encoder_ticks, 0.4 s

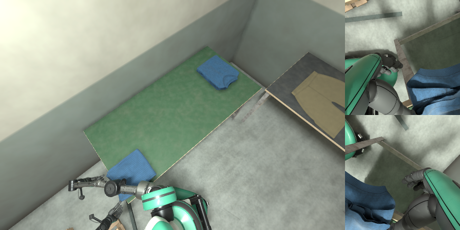R joints 87 28 -96 15 87 -101 -32, 496 -452 5, -86 -27 -43, 40 18 -90, 94, tips 15 -7 124, 21 101 125, 4 101 126, -12 101 122, -28 101 104. L joints 76 -4 -85 63 92 -71 100, 394 -237 -2, -66 -62 -41, -39 -17 90, 96, tips 15 9 124, 21 -103 125, 4 -103 126, -13 -104 122, -28 -103 103. Torso joints 209. Base. Camera -66 -211 1366, -8 -41 -91, -96 27 -4
3035,2366,952,2221,3038,904,1685,94,15,-7,124,21,101,125,4,101,126,-12,101,122,-28,101,104,2907,1997,1086,2769,3090,1236,3188,96,15,9,124,21,-103,125,4,-103,126,-13,-104,122,-28,-103,103,209,0,0,2048

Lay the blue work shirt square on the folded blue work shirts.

3030,2488,949,2426,3034,889,1771,93,15,-8,124,21,101,125,4,101,125,-12,102,122,-28,101,104,2904,1997,1047,2798,3131,1275,3213,96,15,10,124,21,-102,125,4,-103,126,-12,-104,122,-28,-103,104,209,0,0,2048
